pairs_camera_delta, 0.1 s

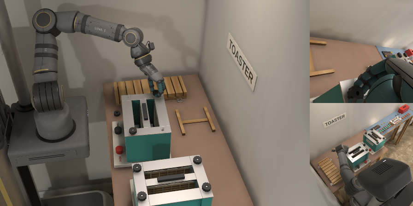R 4 -42 1333, 0 76 65, 66 49 -57, 18, tips 12 24 104, 18 56 105, 3 55 105. Base. Camera 1009, 0 -76 -65

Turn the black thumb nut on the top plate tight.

position x=+0 y=+0 z=+0 rotation rx=-0.2 ry=+29.2 rz=+25.1 grip=-15 thumb thumb_x=+4 thumb_y=+18 thumb_z=-6 index index_x=-2 index_y=-13 index_z=-4 middle middle_x=+0 middle_y=-5 middle_z=-2 | base forward=+0 left=+0 turn_left=+0.0
